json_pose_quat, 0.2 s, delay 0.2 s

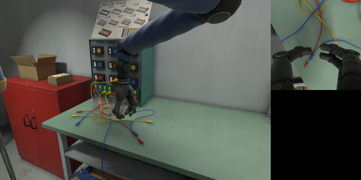R 619 -250 72, -3 -6 -100, 97 -26 -1, 22, tips 0 -23 158, 15 21 160, -15 22 160. Base. Camera -42 -608 464, 86 40 -31, 42 -91 1
{"arm": {"position": [0.619, -0.250, 0.072], "rotation": [0.015, 0.792, 0.609, -0.027], "gripper": 0.022, "thumb": [0.000, -0.023, 0.158], "index": [0.015, 0.021, 0.160], "middle": [-0.015, 0.022, 0.160]}, "base": [0.000, 0.000, 0.000]}

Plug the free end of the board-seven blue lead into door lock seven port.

{"arm": {"position": [0.607, -0.280, 0.052], "rotation": [0.023, 0.811, 0.584, -0.037]}}
